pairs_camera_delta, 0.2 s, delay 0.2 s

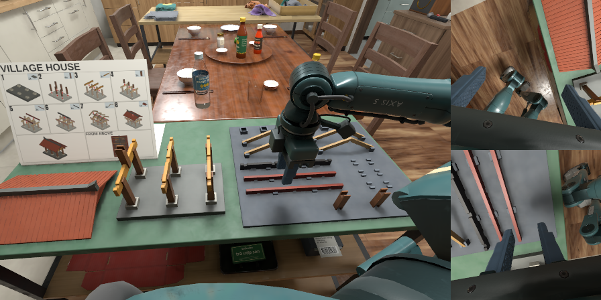R 134 49 485, 0 73 69, 7 69 -72, 34. L -447 75 240, -1 73 68, 48 -60 64, 110. Base. Head -26 43. Camera 497, 0 -73 -68

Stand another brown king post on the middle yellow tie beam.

R: position x=+95 y=+22 z=+7 rotation rx=-0.2 ry=+0.1 rz=-0.2 | L: position x=+0 y=+0 z=+0 rotation rx=+0.0 ry=+0.0 rz=+0.0 | base forward=+0 left=+0 turn_left=+0.0
